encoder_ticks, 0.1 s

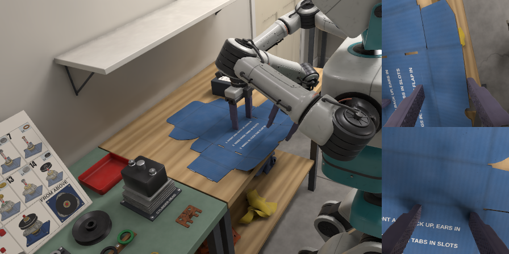R joints 103 20 -117 85 -75 69 65, 501 -95 15, 0 0 -100, -10 -99 0, 81. L joints 112 -7 -112 115 -100 68 28, 335 -71 32, 35 -4 -93, -93 10 -35, 72. Torso joints 292. Base. Camera -83 849 761, 56 -61 -56, -79 -59 -15
3217,2271,719,3011,1194,2837,2792,81,3318,1966,775,3351,913,2819,2362,72,292,0,0,2048

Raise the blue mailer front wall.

3198,2267,710,3003,1185,2819,2790,81,3336,1985,800,3342,944,2831,2325,69,290,0,0,2048
